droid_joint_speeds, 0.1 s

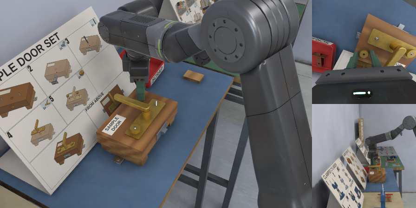R joints -21 40 65 0 75 -48, 622 146 93, 0 0 -100, -93 36 0, 36. Torso joints 378. Base. Camera -51 343 688, 69 -25 -68, -34 -94 0

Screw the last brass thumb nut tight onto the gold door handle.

[0.00, 0.00, 0.00, 0.00, 0.00, 0.00, 0.67, 0.000, 0.000, 0.000, 0.00]
